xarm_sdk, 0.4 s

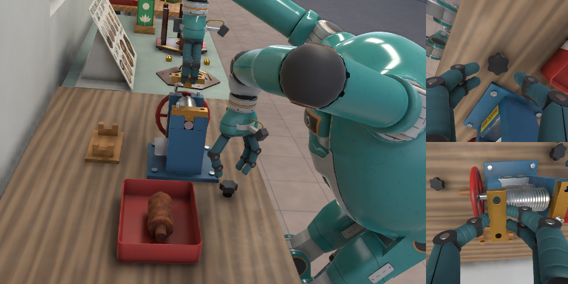R 477 -61 212, 0 6 -100, -1 100 6, 17, tips 0 -17 144, 12 18 146, -12 18 146. L 376 127 68, 1 1 -100, 88 48 1, 49, tips 0 33 145, 12 -32 146, -12 -32 147. Base. Camera 580 1059 590, -15 -89 -44, -99 10 12
right.set_servo_cartesian([476.5, -61.1, 212.3, 176.7, 0.1, -179.7])
right.set_gripper_position(117)
right.move_thumb(0.0, -16.8, 144.5)
right.move_index(11.5, 17.9, 146.0)
right.move_middle(-11.5, 17.6, 146.3)
left.set_servo_cartesian([376.1, 127.1, 67.6, 179.4, 0.0, 118.6])
left.set_gripper_position(328)
left.move_thumb(0.0, 33.4, 145.3)
left.move_index(11.5, -32.5, 146.5)
left.move_middle(-11.5, -32.1, 146.8)
base.move(0.0, 0.0, 0.0)

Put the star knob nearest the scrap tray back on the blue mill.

right.set_servo_cartesian([476.3, -61.6, 212.0, 176.6, 0.2, -179.6])
right.set_gripper_position(19)
right.move_thumb(0.0, 11.2, 129.5)
right.move_index(11.5, -6.2, 135.8)
right.move_middle(-11.5, -8.4, 134.3)
left.set_servo_cartesian([376.3, 127.3, 59.8, 179.4, -0.1, 118.5])
left.move_thumb(0.0, 34.1, 145.3)
left.move_index(11.5, -32.9, 146.4)
left.move_middle(-11.5, -32.7, 146.8)
base.move(-0.1, 0.0, 0.0)
